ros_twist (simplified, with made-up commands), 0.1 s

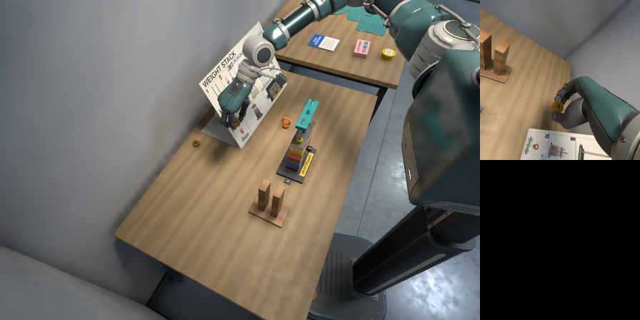R 499 -207 213, 5 -3 -100, 53 85 0, 19, tips 16 30 124, 23 64 125, 6 65 125, -10 43 56, -22 42 51. Base. Camera 338 371 868, 15 -55 -82, -98 -21 -4

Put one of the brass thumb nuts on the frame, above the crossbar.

twist: {linear: {x: -0.132, y: 0.012, z: 0.144}, angular: {x: 0.02, y: 0.02, z: 1.50}}
gripper: {position: 0.004}
thumb: {thumb_x: 0.000, thumb_y: 0.000, thumb_z: 0.000}
index: {index_x: 0.000, index_y: 0.000, index_z: 0.000}
middle: {middle_x: 0.000, middle_y: 0.000, middle_z: 0.000}
ring: {ring_x: 0.000, ring_y: 0.000, ring_z: 0.000}
little: {little_x: 0.000, little_y: 0.000, little_z: 0.000}
cmd_vel: {linear: {x: 0.000, y: 0.000}, angular: {z: 0.00}}
